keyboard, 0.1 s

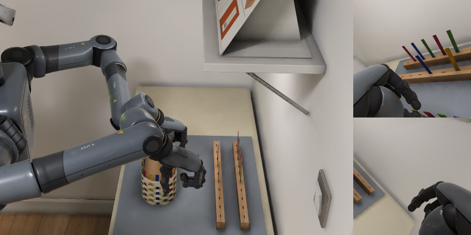R 22 829 984, 0 100 0, 99 0 17, 45, tips 17 5 123, 27 88 125, 6 44 74, -13 40 67. L 3 1005 1373, 6 100 -1, -80 4 -59, 0, tips 16 -37 123, 24 -56 124, 6 -45 64, -13 -42 57. Base. Camera 1134, 0 54 84, 100 0 0

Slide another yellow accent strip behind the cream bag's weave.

R> x1 L> r1 z5 middle 0 -1 0
